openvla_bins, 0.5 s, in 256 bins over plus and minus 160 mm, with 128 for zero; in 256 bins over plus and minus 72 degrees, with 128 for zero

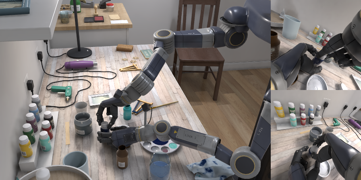R -119 137 1090, -22 94 25, -81 -32 49, 23, tips 16 28 124, 24 67 125, 6 66 125, -10 43 56, -22 42 51. L -117 172 1100, -67 0 75, 72 -28 64, 48, tips 15 -15 124, 24 -79 125, 7 -78 126, -10 -40 66, -21 -39 60. Camera 768, 2 -85 -53

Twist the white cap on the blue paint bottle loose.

128 128 128 128 128 128 22 128 129 127 128 126 128 128 127 127 128 128 128 128 128 128 117 123 141 128 128 128 126 128 128 128 128 128 128 128 128 128 128 128 128 128 128 128
